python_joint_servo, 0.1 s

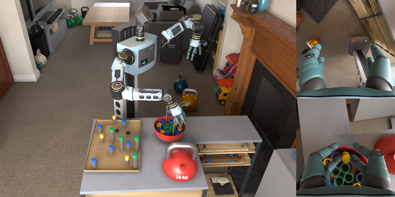R joints 61 54 -65 92 73 -62 91, 597 -237 144, 42 27 -87, 54 -84 0, 32, tips 19 -24 131, 19 24 131, -19 18 132, -19 -16 132. L joints 150 67 -124 120 119 -99 139, 367 272 356, 0 0 -100, 0 -100 0, 112, tips 19 66 131, 19 -66 131, -19 -66 131, -19 66 131. Torso joints 623. Base. Camera 1168 -1378 1158, -50 66 -56, 79 61 2
right.servo_j([1.068, 0.951, -1.132, 1.613, 1.272, -1.074, 1.596])
right.gripper.move(0.032)
right.move_thumb(0.019, -0.024, 0.131)
right.move_index(0.019, 0.024, 0.131)
right.move_middle(-0.019, 0.018, 0.132)
right.move_ring(-0.019, -0.016, 0.132)
left.servo_j([2.620, 1.169, -2.166, 2.093, 2.083, -1.732, 2.418])
left.gripper.move(0.112)
left.move_thumb(0.019, 0.066, 0.131)
left.move_index(0.019, -0.066, 0.131)
left.move_middle(-0.019, -0.066, 0.131)
left.move_ring(-0.019, 0.066, 0.131)
torso.move(0.623)
base.move(0.000, 0.000, 0.000)

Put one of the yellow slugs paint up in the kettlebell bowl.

right.servo_j([1.044, 0.948, -1.139, 1.606, 1.257, -1.045, 1.594])
right.move_middle(-0.019, 0.006, 0.128)
right.move_ring(-0.019, -0.003, 0.127)
base.move(0.000, 0.000, 0.001)
